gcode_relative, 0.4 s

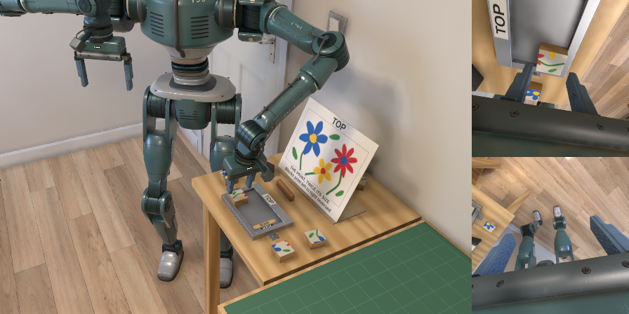R 396 -129 1147, 0 0 -100, 0 -100 0, 110. L 417 228 868, -20 -15 -97, 58 -82 0, 50. Base. Camera 1399 327 1666, -81 -9 -58, -13 99 3

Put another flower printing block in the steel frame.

T2 G91 G1 X0.2 Y-0.1 Z12.7
